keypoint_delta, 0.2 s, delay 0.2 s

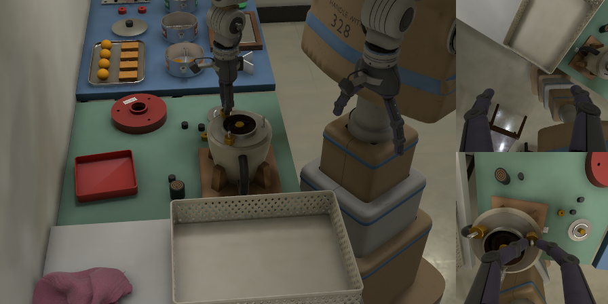R -6 916 1245, 0 100 0, -19 0 98, 12, tips 0 -14 146, 0 14 146. L 256 722 912, 0 100 0, -63 0 78, 126, tips 0 75 146, 0 -74 147. Base. Camera 1103, 0 65 76, 100 0 0

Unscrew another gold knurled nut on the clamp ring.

R500505500527500515473500482t500500500i500503502 L500500500500500500500500500 B500500500
